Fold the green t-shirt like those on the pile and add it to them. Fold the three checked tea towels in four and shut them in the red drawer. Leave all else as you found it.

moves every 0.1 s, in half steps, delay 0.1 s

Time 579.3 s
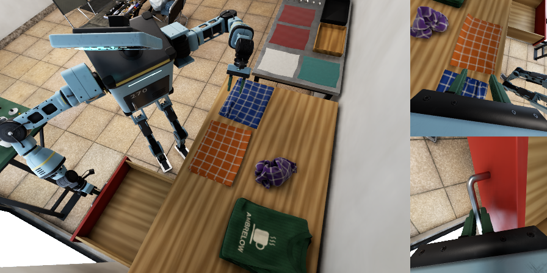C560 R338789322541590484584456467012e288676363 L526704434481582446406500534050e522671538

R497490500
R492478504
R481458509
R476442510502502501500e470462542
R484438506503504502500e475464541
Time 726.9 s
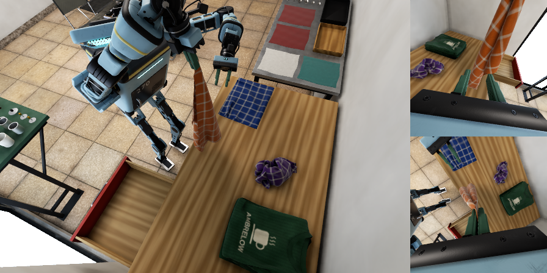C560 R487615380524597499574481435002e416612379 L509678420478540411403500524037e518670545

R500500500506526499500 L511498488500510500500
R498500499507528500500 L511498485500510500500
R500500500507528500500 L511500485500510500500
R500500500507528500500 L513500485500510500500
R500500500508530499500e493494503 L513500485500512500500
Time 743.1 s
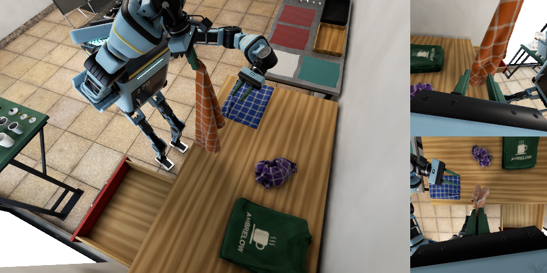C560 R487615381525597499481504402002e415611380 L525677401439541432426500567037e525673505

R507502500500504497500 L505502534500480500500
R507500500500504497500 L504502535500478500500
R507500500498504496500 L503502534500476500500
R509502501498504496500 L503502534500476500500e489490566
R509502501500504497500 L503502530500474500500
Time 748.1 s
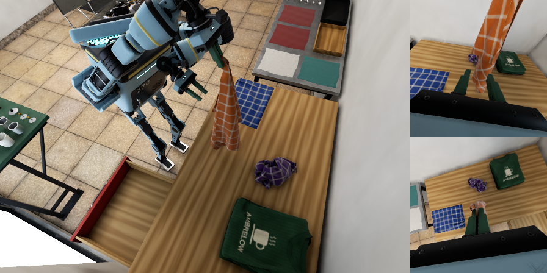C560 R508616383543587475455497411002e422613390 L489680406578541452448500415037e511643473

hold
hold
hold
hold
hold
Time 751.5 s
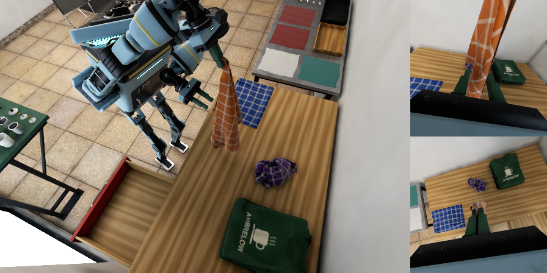C560 R508616383543587475455497411002e422613391 L497680394583531453450500413037e504633469

L519502491
L519502491
L517504493
L514504495
hold
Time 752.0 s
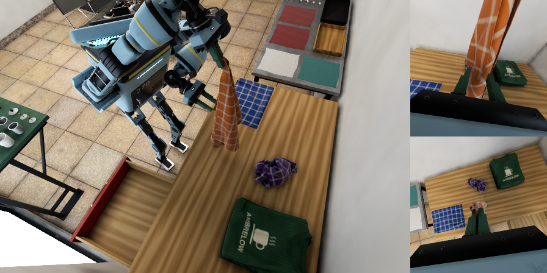C560 R508616383543587475455497411002e422613391 L502681392583531453450500413037e505635470

hold
hold
L504500501498500499500e497496500
L512504501e498494503
L513504502498500499500e504502505
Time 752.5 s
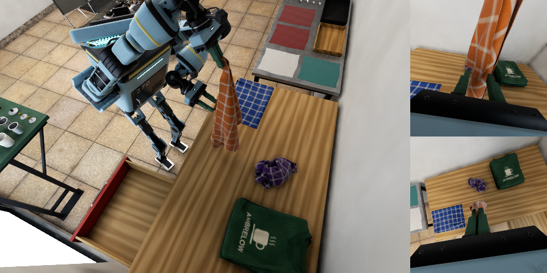C560 R508616383543587475455497411002e422613391 L503681392583531453450500413037e505635471

L515504503
L513504507500500497500
L511504508
L510502507
L510502507498500499500
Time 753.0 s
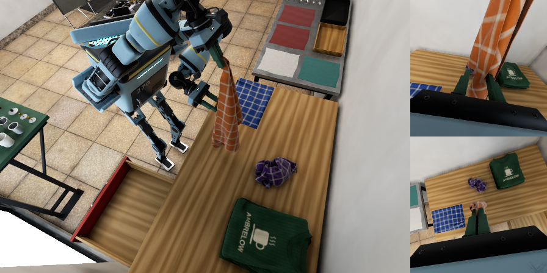C560 R508616383543587475455497411002e422613391 L507682393583529452450500413037e507635473

L510502510
L512502511
L513502509
L514502508
L516502509
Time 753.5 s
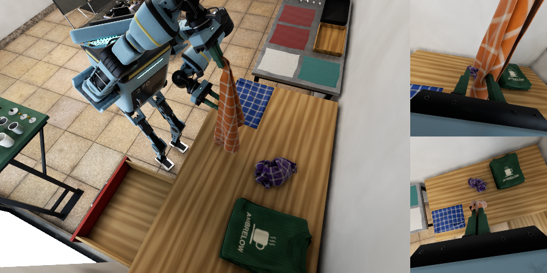C560 R508616383543587475455497411002e422613391 L510683396583528452450500413037e509636476

L514502508e501498508
L509502504e499496504
hold
hold
hold
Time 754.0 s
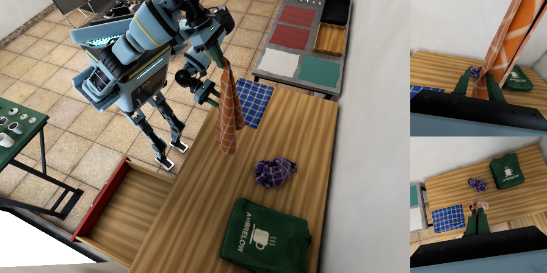C560 R508616383543587475455497411002e422613391 L513683397583528452450500413037e510636478

hold
hold
hold
hold
hold
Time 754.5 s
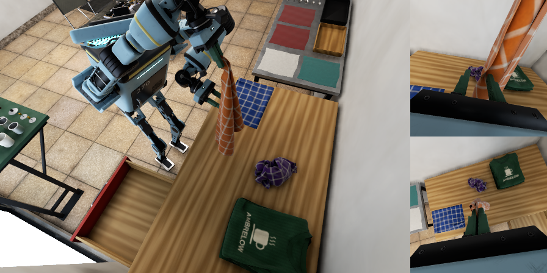C560 R508616383543587475455497411002e422613391 L513683397583528452450500413037e510636478

hold
hold
hold
hold
hold
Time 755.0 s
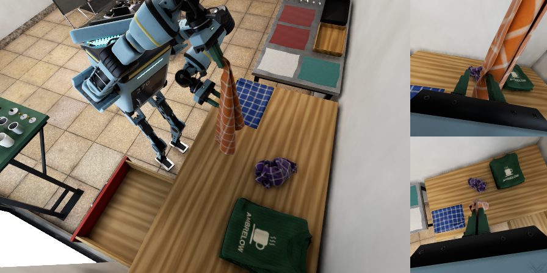C560 R508616383543587475455497411002e422613391 L513683397583528452450500413037e510636478

hold
hold
hold
hold
hold
L504500498
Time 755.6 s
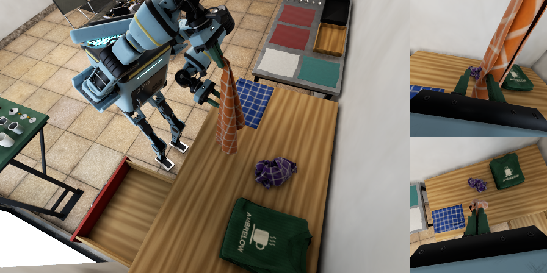C560 R508616383543587475455497411002e422613391 L513683397583528452450500413037e510636478

L511500495
L515502493
L515502493
L514502495
L512502494
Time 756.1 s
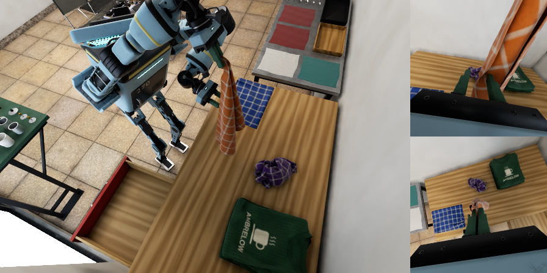C560 R508616383543587475455497411002e422613391 L516684396583528452450500413037e511636479

L512502494
L512500494
L508500496
hold
hold
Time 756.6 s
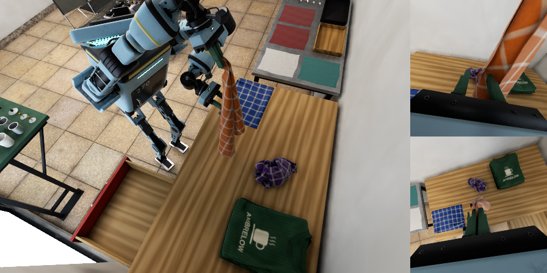C560 R508616383543587475455497411002e422613391 L518684394583528452450500413037e512637479

hold
hold
hold
hold
hold
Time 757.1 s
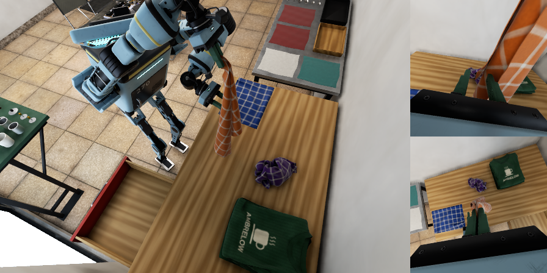C560 R508616383543587475455497411002e422613391 L518684394583528452450500413037e512638479

hold
hold
hold
hold
hold
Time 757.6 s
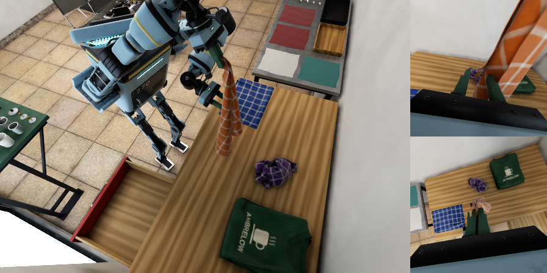C560 R508616383543587475455497411002e422613391 L518684394583528452450500413037e512638479

hold
hold
hold
hold
hold
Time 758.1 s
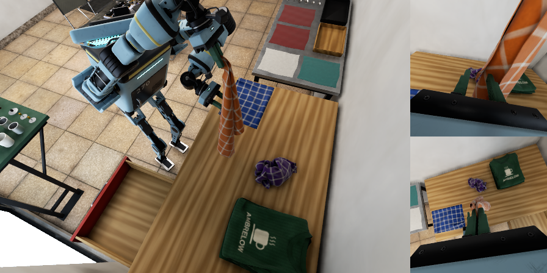C560 R508616383543587475455497411002e422613391 L518684394583528452450500413037e512638479

hold
hold
hold
hold
hold
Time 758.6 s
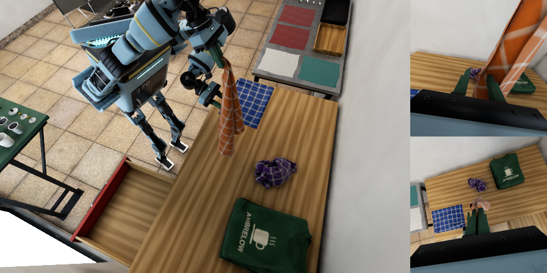C560 R508616383543587475455497411002e422613391 L518684394583528452450500413037e512638479

hold
hold
hold
hold
hold
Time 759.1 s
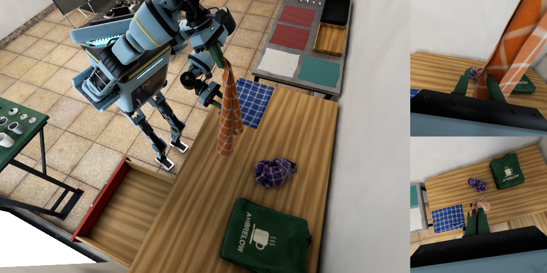C560 R508616383543587475455497411002e422613391 L518684394583528452450500413037e512638479

hold
hold
hold
hold
hold
L501500496500500500497
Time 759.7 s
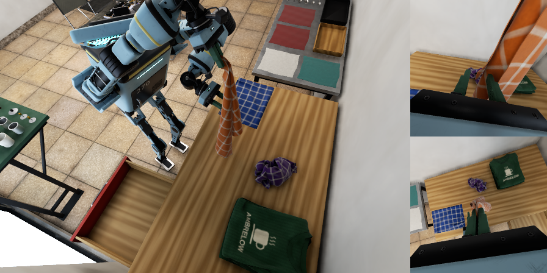C560 R508616383543587475455497411002e422613391 L518684394583528452450500413037e512638479

L501500491
L501500488
L503500490e493494493
L503500490e494498491
L501498491e496500492
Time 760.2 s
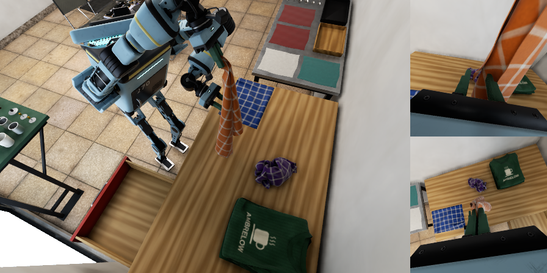C560 R508616383543587475455497411002e422613391 L519684392583528452450500413034e511637478

L501500491500500500497
L501502491
L500500493
hold
L500500500
